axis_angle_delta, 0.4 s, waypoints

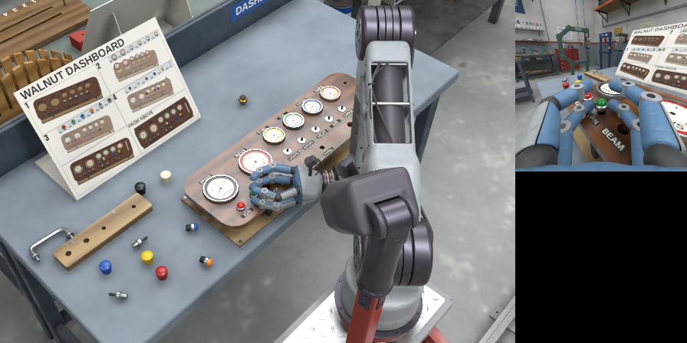R 643 -39 98, 64 77 0, 77 -64 2, 21, tips 19 -18 147, 18 19 147, -18 18 149, -18 -18 150. Base. Camera 0 626 1184, 46 -48 -74, -72 -69 0

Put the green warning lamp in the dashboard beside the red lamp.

position: 0.0 0.0 0.0; gripper: 2.9; thumb: 0.0 -0.3 0.0; index: 0.0 0.4 0.0; middle: 0.0 0.4 -0.1; ring: 0.0 -0.4 -0.1
base: 0.0 0.1 0.0
